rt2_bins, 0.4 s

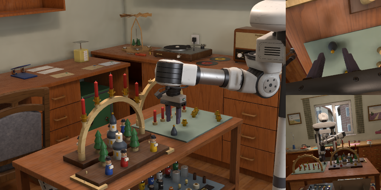R 640 -69 79, 0 1 -100, 98 -18 0, 43. Base. Camera -143 1484 706, 50 -82 -28, -86 -51 -3

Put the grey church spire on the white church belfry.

0 127 127 123 129 128 128 155 128 128 128
